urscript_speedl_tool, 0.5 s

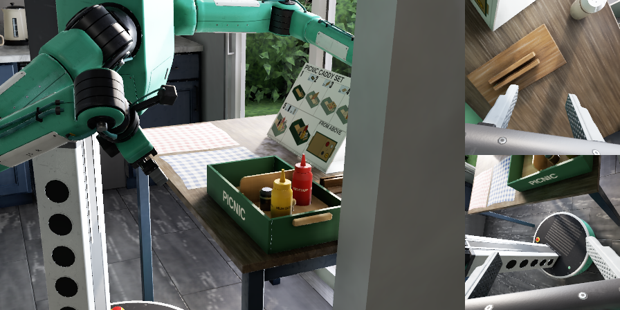R -155 338 961, 18 66 73, 55 54 -63, 110. L 381 474 1518, 0 100 6, 94 2 -35, 62. Base. Camera 630, 0 33 94, 100 -1 0

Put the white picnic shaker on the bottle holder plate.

speedl(in_tool([0.000, 0.000, 0.000, 0.00, 0.00, 0.00]), a=5) # right
rq_move(0) # right
speedl(in_tool([0.097, 0.075, 0.020, 0.04, 0.01, -0.71]), a=5) # left
rq_move(111) # left
set_base([0.000, 0.000, 0.000])
